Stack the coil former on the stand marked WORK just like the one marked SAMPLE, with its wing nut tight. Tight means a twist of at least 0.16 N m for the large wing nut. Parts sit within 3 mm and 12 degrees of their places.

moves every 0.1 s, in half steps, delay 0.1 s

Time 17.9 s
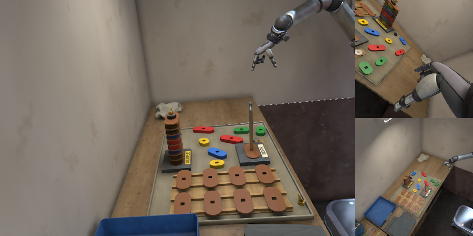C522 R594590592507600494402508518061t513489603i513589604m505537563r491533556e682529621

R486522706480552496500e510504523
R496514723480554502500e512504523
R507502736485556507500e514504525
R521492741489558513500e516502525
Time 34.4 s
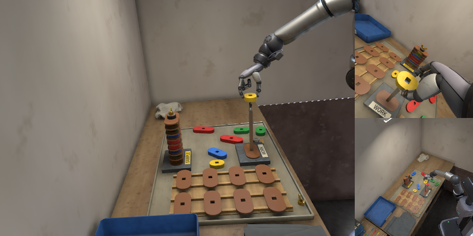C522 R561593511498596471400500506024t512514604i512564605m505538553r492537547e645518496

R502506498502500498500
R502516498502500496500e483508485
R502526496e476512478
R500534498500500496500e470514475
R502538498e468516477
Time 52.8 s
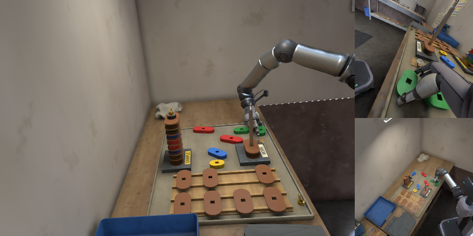C522 R581652556537591483458500409047t513498606i513579607m505537555r492534549e604564542

R499474494r500501498
R497444486t500504500i500497500
R492410475500496500500r500501499e500448460
R487384463500492500500t500503500i500498500e505434443
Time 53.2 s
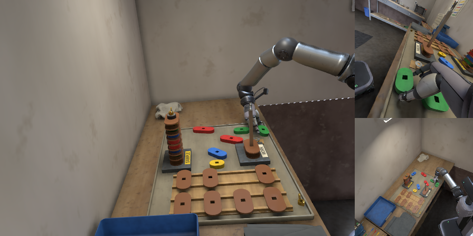C522 R580647556537591483458500409036t513506606i513572607m505538553r492535547e604562541

R482372453500490500500t500502500i500498500e508430437
R479370446500488500500t500492498i500508498m500499509r500498509e514430436
R481388449500490500500t500493498i500507498e516442448
R489426465t500495498i500505498
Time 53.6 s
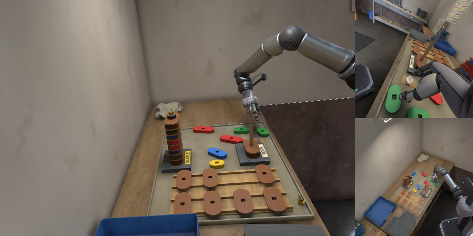C522 R577628549537592486463500407038t513505606i513575607m505536558r492534552e606550531

Rt500498500i500502500r500500502
Rt500506500i500495500m500500499r500500499
Rt500501500i500498500m500500501r499500500
Rm500500501r499500500
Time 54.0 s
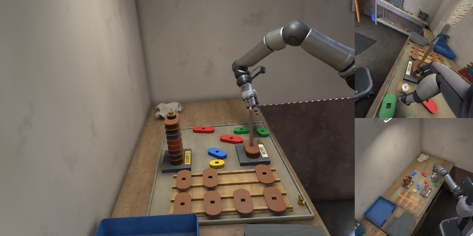C522 R576622546538592486465500406039t513504605i513575606m505537561r492534555e607546527

R504504500500498500500t500490500i500509500r500500501
R508518505500490500500t500489499i500511499
R513536513500478500500t500491499
R518550517500466500500
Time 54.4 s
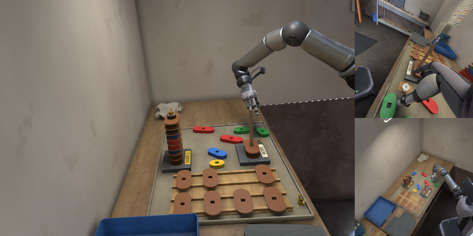C522 R577623546538592487468500405052t513495604i512584605m505537563r491534556e607546527

R520560518500458500500
R522566520500454500500
R522568520500456500500
R520568518500468500500
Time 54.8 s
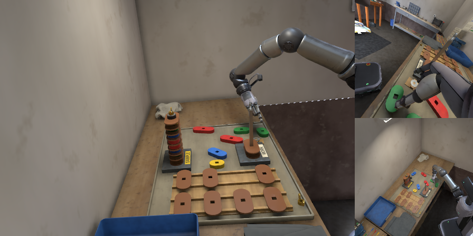C522 R580632550540591496489500401055t512492604i513583606m505537563r492534556e604552530

R515558515500480500500e485542513
R511540509
hold
hold
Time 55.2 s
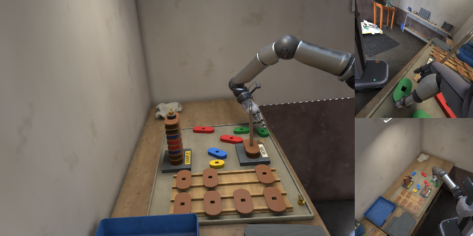C522 R582641552541591500501500400055t512492604i513583606m505537563r492534556e602558533

hold
hold
R502520500t500502501i500501500
R504540500502498500500
R504556500
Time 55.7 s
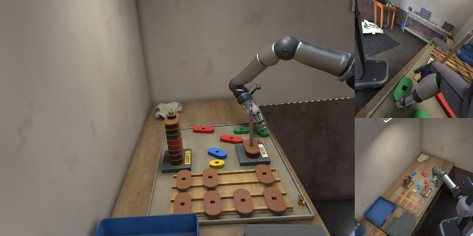C522 R582642552541591500501500400055t512492604i513583606m505537563r492534556e602559533

R502556500
R500540498
hold
hold
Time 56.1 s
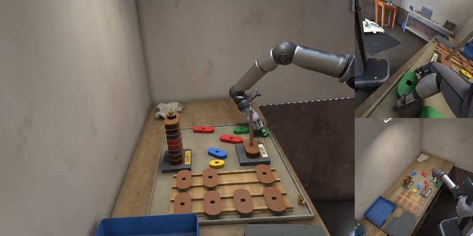C522 R582651553541591501502500400054t512494605i513584605m505537563r492534556e601564536

R502500498
hold
hold
Rt500504500i500497500
hold
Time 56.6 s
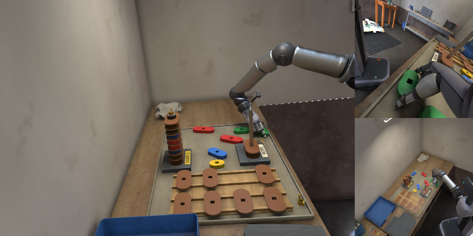C522 R582652553541591501502500400053t512494605i513584606m505537563r492534556e601565536

Rt500504500i500497500
Rt500503500i500497500
Rt500499500i500498500
Rt500503501i500497501m500500499r500500499
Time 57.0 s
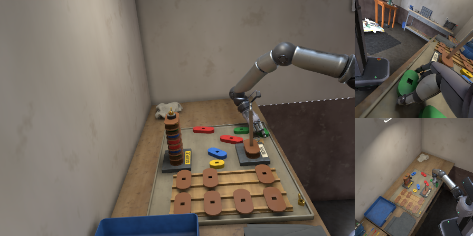C522 R582652552541591501502500400047t513498605i513580606m505537563r492534556e601565536

Rt500509501i500493501m500500497r500500498
Rt500513501i500489501r500500497
R500484496m500500497
R497460492m500500497r500500498
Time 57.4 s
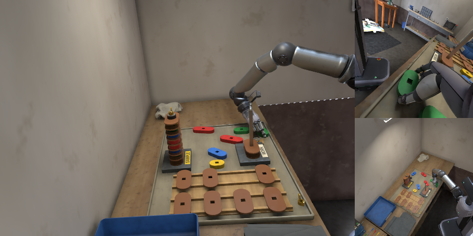C522 R582652552541591501502500400045t512500605i512579606m505537560r492534553e601565536

R494428482t501510501r500500498
R492400473500504500500m500500497r500500498
R485380463500506500500r500500498e516428454
R482372457500508500500e520428450
